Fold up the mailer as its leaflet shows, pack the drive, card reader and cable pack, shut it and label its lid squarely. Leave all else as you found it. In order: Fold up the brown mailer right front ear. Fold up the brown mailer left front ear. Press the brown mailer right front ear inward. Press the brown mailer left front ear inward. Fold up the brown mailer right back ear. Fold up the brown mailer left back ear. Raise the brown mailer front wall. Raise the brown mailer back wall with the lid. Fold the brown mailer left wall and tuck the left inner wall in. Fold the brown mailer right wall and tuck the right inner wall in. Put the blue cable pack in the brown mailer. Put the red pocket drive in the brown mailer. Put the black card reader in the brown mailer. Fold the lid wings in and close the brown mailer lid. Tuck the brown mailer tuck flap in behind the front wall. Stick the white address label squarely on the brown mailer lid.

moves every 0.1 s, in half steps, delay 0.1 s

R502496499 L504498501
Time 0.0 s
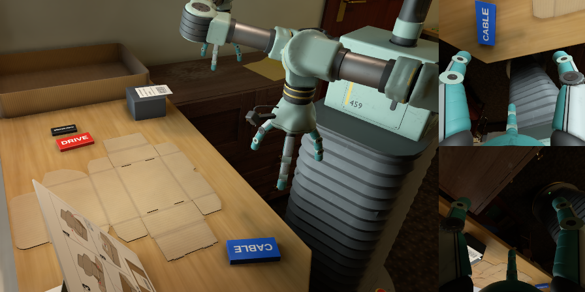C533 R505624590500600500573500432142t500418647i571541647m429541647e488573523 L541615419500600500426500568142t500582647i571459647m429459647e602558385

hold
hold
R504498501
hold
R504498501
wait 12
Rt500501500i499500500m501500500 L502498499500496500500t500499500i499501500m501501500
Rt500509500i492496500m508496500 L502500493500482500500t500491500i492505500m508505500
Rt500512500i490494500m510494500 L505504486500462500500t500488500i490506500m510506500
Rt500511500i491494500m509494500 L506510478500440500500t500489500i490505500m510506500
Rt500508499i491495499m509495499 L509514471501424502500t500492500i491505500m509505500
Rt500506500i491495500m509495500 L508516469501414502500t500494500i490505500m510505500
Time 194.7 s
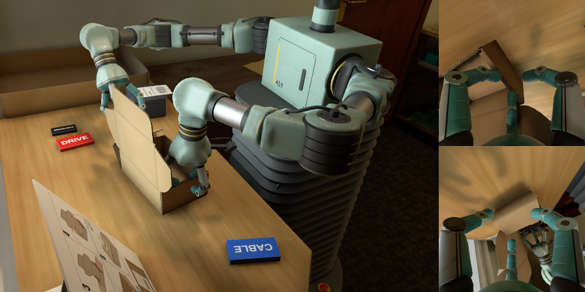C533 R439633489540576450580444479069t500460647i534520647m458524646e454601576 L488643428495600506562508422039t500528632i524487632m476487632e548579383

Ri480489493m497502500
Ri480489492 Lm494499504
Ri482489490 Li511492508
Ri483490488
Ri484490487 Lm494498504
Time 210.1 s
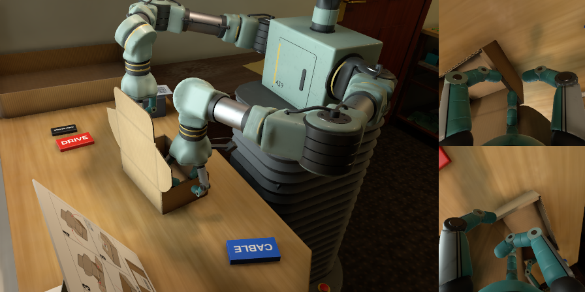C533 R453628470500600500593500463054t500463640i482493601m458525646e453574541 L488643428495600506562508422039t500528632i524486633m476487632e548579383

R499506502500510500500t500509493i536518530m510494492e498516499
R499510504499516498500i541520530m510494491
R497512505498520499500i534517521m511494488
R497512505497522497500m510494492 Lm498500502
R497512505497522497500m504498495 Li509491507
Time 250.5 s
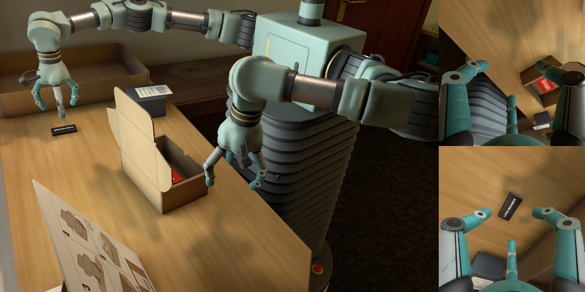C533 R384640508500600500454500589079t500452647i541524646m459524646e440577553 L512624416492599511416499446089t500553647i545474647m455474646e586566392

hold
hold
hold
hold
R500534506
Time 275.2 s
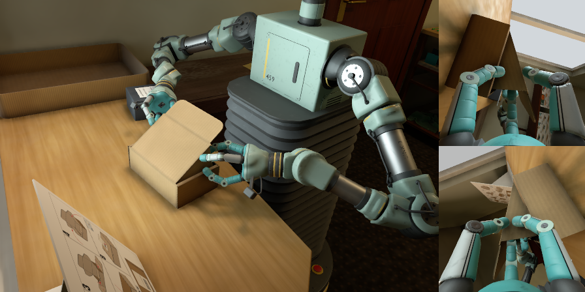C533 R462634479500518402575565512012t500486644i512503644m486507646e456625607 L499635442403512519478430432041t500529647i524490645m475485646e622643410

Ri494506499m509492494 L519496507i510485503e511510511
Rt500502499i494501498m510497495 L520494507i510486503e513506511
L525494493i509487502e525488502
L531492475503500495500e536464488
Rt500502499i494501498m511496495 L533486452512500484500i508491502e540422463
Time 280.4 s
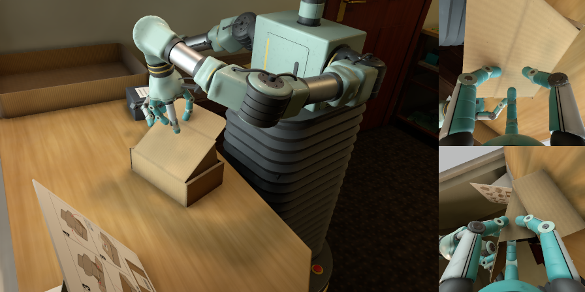C533 R462634479500519402576564512016t500485647i514508647m485508647e456625606 L477621464519597515517512402042t500529647i525485647m474485646e525581422

hold
Ri491503498m514495493
hold
Rt500498500i493503498 L504498501t500498500i498501500m501501500
Rt500490500i501508498m505500494 L512502507500484500500t500495500i495503500m504502500
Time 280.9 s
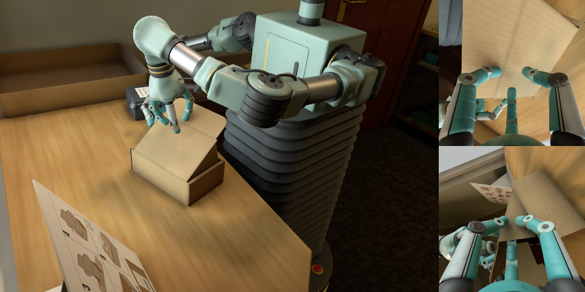C533 R462634479500519402576564512016t500485647i514508647m485508647e456625607 L477622465519597515517512402042t500529647i525485647m475485646e525581422

Rt500486500i506511498m500503494 L522508519500462500500t500495500
Ri508512499m498504495e504510499 L525512522500458500500t500495500i495503500m504502500
Ri510511500m496504497 L521510517m504502500
R504496501i509509501m495502499 L513508511t500495498i495503498m505503498
R504496501i509508502m495501501 L508506506t500499500i500499501m502501501
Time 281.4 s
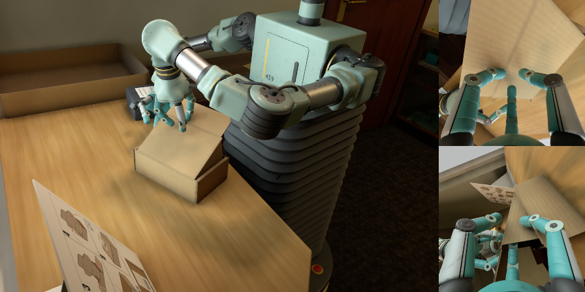C533 R462634479500519402576564512035t500471647i520515644m482514642e456626607 L480623468516597518536512407027t500522646i517491646m480488646e527587420

R502496501i509507503m494501503e504510499 Li502498501m501501500
R504496501i508506503m495501504 L504502501
R505496503i508505503 Li504497502
R505496505m498500502 L504500501i504496502
R509494510m498500502e508506508
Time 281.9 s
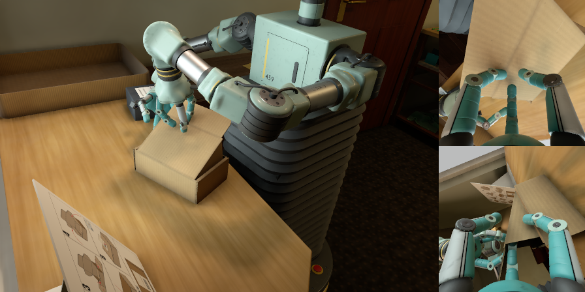C533 R462633479500519402576564512042t500471647i525517646m477515646e457627607 L480624468516597518536512407026t500522647i517491645m481489646e527587420

R510490516i507504502m497499501e512506513 Li505496503
R516488521i506503502
R516484523i506502502m496499501 Li504497502
R516482523m495498501 Li504498501
R514482521i502500501e511498518
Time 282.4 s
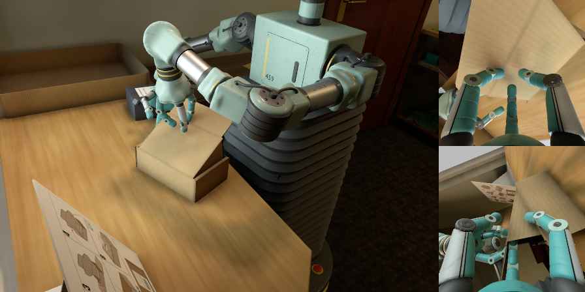C533 R464632483500519402576564512046t500471647i530519648m477517647e460627611 L480624468516597519536512407029t500522647i521487648m481489646e527587420

R505480526i497497500m494496501e511490524
R488480532i495496499m494496500 Li500501500
R475484530510502497500m494495500
R467488523525504493500i497498499m495493499 Li499502500
R464494514543506489500 Li500502501
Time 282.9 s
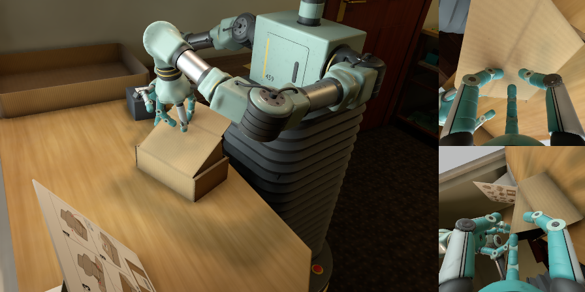C533 R461629489500523403576563515045t500471647i526515647m473519647e460621616 L480624468516597519536512408028t500522647i519487646m481489646e527587420

R461498508558506485500m497491499 Li501502501
R464500505568506482500m501496500
R469498502573506480500m504501500 Li502502501
R477494500575506480500m504503500
R484492496576506482500 Li502503500
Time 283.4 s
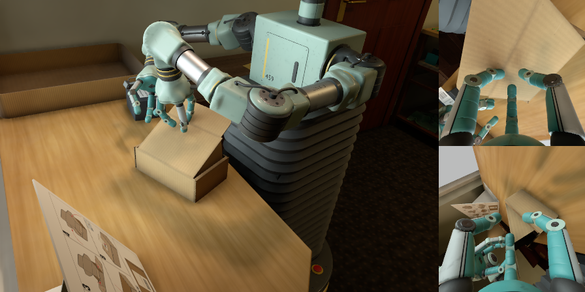C533 R453631490500562421584543534043t500471647i526515647m474513647e449609604 L480624468516597519536512407028t500522647i519488647m481489646e527588420

R488492493575508480500
R493492488574510476500 Li502503500
R494492485571516473500
R495494483568520467500 Li501502500
R495498483562528463500
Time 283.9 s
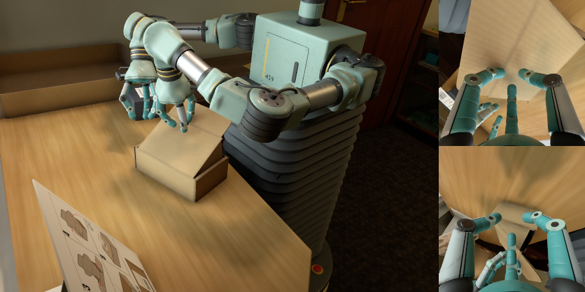C533 R451631488510591459591508540042t500471647i526515647m474514647e439598579 L480624468516597519536512407028t500522647i520489647m481489646e527588420

R493502481555534458500
R492506479544542455500
R492510479533548454500 Li500501499
R494514479523554455500
R497516480515558455500
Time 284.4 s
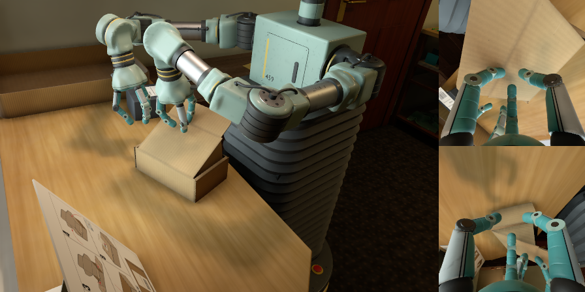C533 R450633485531593481595471511042t500471647i526515647m474514647e438595564 L480624468516597518536512407028t500522647i520490647m481489646e527588420

R498514478509562456500 Li499500500
R498514478505562457500 Li499500500
R502510477505564457500
R506508476505562455500 Li499500500
R508506477504558460500 Li498500500
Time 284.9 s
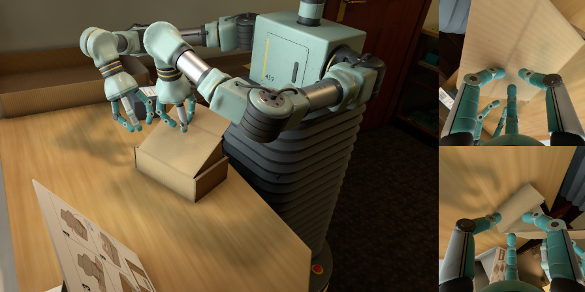C533 R450635480548582469578444471042t500471647i526515647m474514647e439605564 L480624468516597518536512407028t500522647i520490646m481489646e527588420

R509502479503552464500 Li498499500
R509500485502538475500
hold
hold
Li498499500
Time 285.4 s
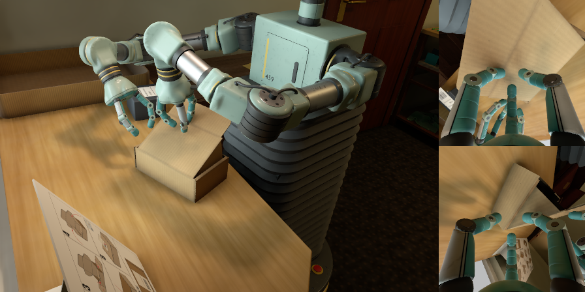C533 R451636477552574458558433453042t500471647i526515647m474514647e441612566 L480624468516597518536512407028t500522647i520490647m481489646e527588420

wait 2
R504496499500500500500
hold
R511502503500498500500 Li497499500
R522510511500494500500
R528520511
R526524503
R520524497 Li497498499
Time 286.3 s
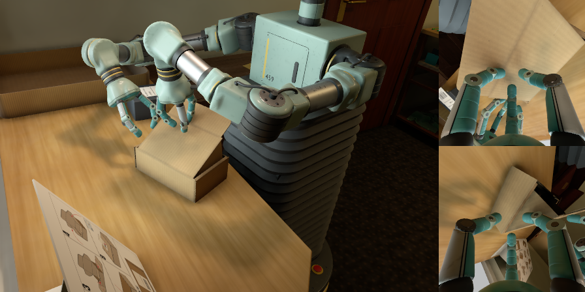C533 R453638478553574459559433455042t500471647i526515647m474514647e441614568 L480624468516597518536512407027t500522647i519489647m481489646e527588420

R514522496500498500500
R508520498 L506504507501496502500
R504518499 L510508514501492502500
R504514499 L516518523499492502500
L522526529495496505500i500499500
